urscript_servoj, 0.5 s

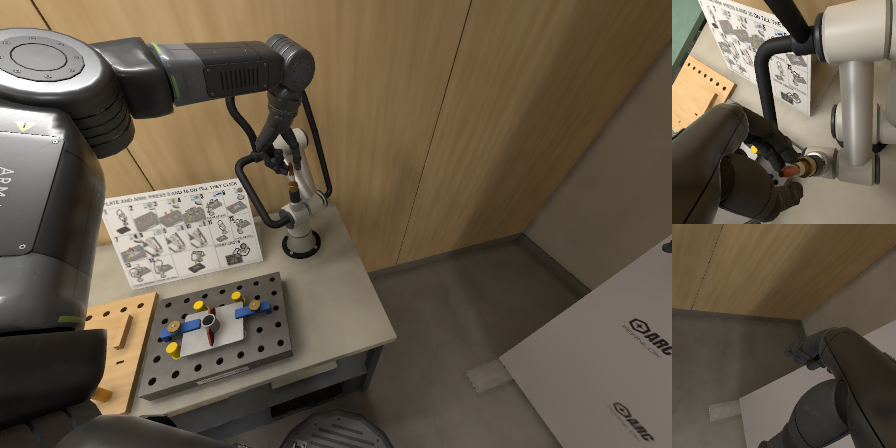R joints 43 104 -22 124 88 -73 40, 348 -422 434, 0 0 -100, 99 -17 0, 96, tips 15 -12 123, 21 106 124, 4 106 125, -13 107 122, -28 104 102. L joints 118 26 -119 67 104 -96 126, 562 233 398, 3 -34 -94, 5 -94 34, 17, tips 15 -31 125, 24 -63 125, 6 -63 125, -10 -41 66, -21 -39 59. Torso joints 374. Base. Head 12 44. Camera 73 15 710, 70 15 -70, 21 -98 0
servoj([0.7489, 1.8173, -0.3768, 2.1649, 1.5404, -1.2699, 0.6914]) # right
rq_move(0) # right
set_thumb([0.015, -0.012, 0.123]) # right
set_index([0.021, 0.106, 0.124]) # right
set_middle([0.004, 0.106, 0.125]) # right
set_ring([-0.013, 0.107, 0.122]) # right
set_little([-0.028, 0.104, 0.102]) # right
servoj([2.0555, 0.4608, -2.0736, 1.1666, 1.8232, -1.6730, 2.2037]) # left
rq_move(209) # left
set_thumb([0.015, -0.031, 0.125]) # left
set_index([0.024, -0.063, 0.125]) # left
set_middle([0.006, -0.063, 0.125]) # left
set_ring([-0.010, -0.041, 0.066]) # left
set_little([-0.021, -0.039, 0.059]) # left
set_torso([0.374])
set_base([0.000, 0.000, 0.0000])
set_head([0.2092, 0.7675])

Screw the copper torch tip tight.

servoj([0.7489, 1.8175, -0.3769, 2.1662, 1.5401, -1.2698, 0.6926]) # right
servoj([2.0170, 0.3811, -2.0916, 0.9908, 2.0060, -1.8033, 2.8471]) # left
set_thumb([0.015, -0.030, 0.125]) # left
set_base([0.000, 0.000, -0.0001])
